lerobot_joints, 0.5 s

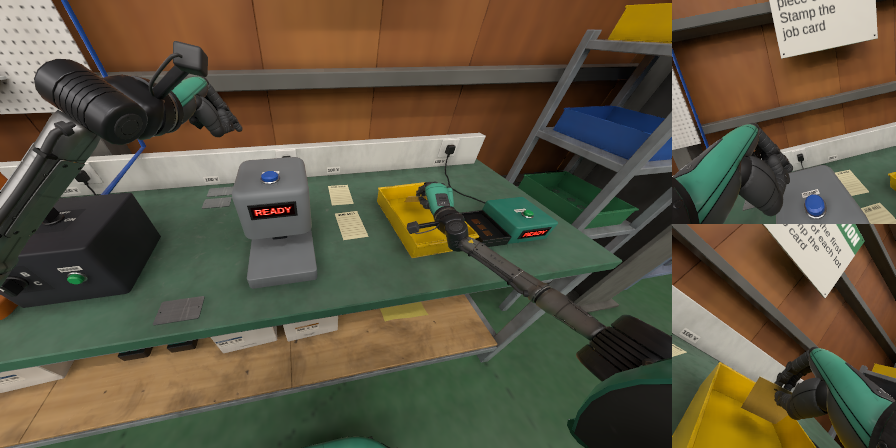R joints 28 46 -33 75 -61 -22 115, 678 -406 106, 79 -13 -60, 59 -9 80, 0, tips 15 41 124, 24 53 125, 6 53 125, -10 43 56, -22 42 51. L joints 58 37 -35 114 31 -67 62, 588 89 381, 50 -45 -74, -86 -13 -49, 0, tips 21 -44 80, 17 -47 124, 6 -44 74, -10 -40 67, -22 -39 60. Torso joints 327. Camera 107 -15 533, 74 -14 -65, -18 -98 1
{"right_j1.pos": 28.4, "right_j2.pos": 46.3, "right_j3.pos": -33.2, "right_j4.pos": 75.2, "right_j5.pos": -61.3, "right_j6.pos": -21.8, "right_j7.pos": 114.9, "right_grip.pos": 0, "right_thumb_x.pos": 14.9, "right_thumb_y.pos": 41.1, "right_thumb_z.pos": 123.5, "right_index_x.pos": 23.9, "right_index_y.pos": 53.0, "right_index_z.pos": 124.9, "right_middle_x.pos": 6.4, "right_middle_y.pos": 53.3, "right_middle_z.pos": 124.5, "right_ring_x.pos": -9.9, "right_ring_y.pos": 43.1, "right_ring_z.pos": 55.9, "right_little_x.pos": -21.8, "right_little_y.pos": 41.6, "right_little_z.pos": 51.3, "left_j1.pos": 58.3, "left_j2.pos": 37.1, "left_j3.pos": -35.3, "left_j4.pos": 113.9, "left_j5.pos": 31.2, "left_j6.pos": -67.3, "left_j7.pos": 61.9, "left_grip.pos": 0, "left_thumb_x.pos": 21.0, "left_thumb_y.pos": -44.1, "left_thumb_z.pos": 80.2, "left_index_x.pos": 17.3, "left_index_y.pos": -47.2, "left_index_z.pos": 124.3, "left_middle_x.pos": 5.7, "left_middle_y.pos": -43.8, "left_middle_z.pos": 73.9, "left_ring_x.pos": -9.7, "left_ring_y.pos": -40.4, "left_ring_z.pos": 66.5, "left_little_x.pos": -22.3, "left_little_y.pos": -38.7, "left_little_z.pos": 59.7, "t1.pos": 327.4}

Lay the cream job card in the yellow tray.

{"right_j1.pos": 35.0, "right_j2.pos": 50.0, "right_j3.pos": -44.9, "right_j4.pos": 74.1, "right_j5.pos": -32.0, "right_j6.pos": -22.6, "right_j7.pos": 95.8, "right_grip.pos": 0, "right_thumb_x.pos": 16.1, "right_thumb_y.pos": 46.7, "right_thumb_z.pos": 121.7, "right_index_x.pos": 22.4, "right_index_y.pos": 49.4, "right_index_z.pos": 123.5, "right_middle_x.pos": 6.2, "right_middle_y.pos": 50.3, "right_middle_z.pos": 123.1, "right_ring_x.pos": -10.0, "right_ring_y.pos": 43.4, "right_ring_z.pos": 55.6, "right_little_x.pos": -21.2, "right_little_y.pos": 41.2, "right_little_z.pos": 51.7, "left_j1.pos": 58.3, "left_j2.pos": 37.1, "left_j3.pos": -35.3, "left_j4.pos": 113.8, "left_j5.pos": 31.3, "left_j6.pos": -67.2, "left_j7.pos": 61.8, "left_grip.pos": 0, "left_thumb_x.pos": 20.9, "left_thumb_y.pos": -44.1, "left_thumb_z.pos": 80.2, "left_index_x.pos": 17.0, "left_index_y.pos": -47.8, "left_index_z.pos": 124.8, "left_middle_x.pos": 5.7, "left_middle_y.pos": -43.8, "left_middle_z.pos": 73.8, "left_ring_x.pos": -9.9, "left_ring_y.pos": -39.6, "left_ring_z.pos": 66.8, "left_little_x.pos": -22.3, "left_little_y.pos": -38.4, "left_little_z.pos": 60.3, "t1.pos": 327.4}
